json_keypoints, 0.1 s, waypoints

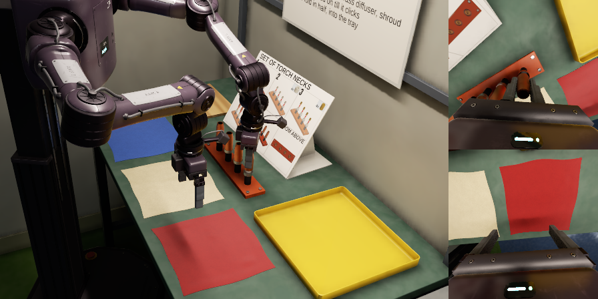R 400 -244 161, 0 0 -100, 49 -87 0, 110. L 547 2 97, 0 0 -100, -10 -99 0, 25. Base. Camera 550 -1287 970, -5 84 -54, 100 8 3
{"right": {"points": [399.9, -244.7, 280.7, 368.4, -187.6, 160.8, 431.6, -301.2, 160.6]}, "left": {"points": [547.1, 2.0, 217.2, 544.6, -20.3, 97.1, 549.2, 24.8, 97.2]}, "base": [0.0, 0.0, 0.000]}

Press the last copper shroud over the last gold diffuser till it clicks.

{"right": {"points": [399.9, -243.9, 280.8, 368.4, -187.0, 160.9, 431.6, -300.6, 160.8]}, "left": {"points": [546.4, 1.8, 210.4, 544.1, -19.1, 90.3, 548.6, 23.3, 90.4]}, "base": [0.6, 0.2, -0.001]}
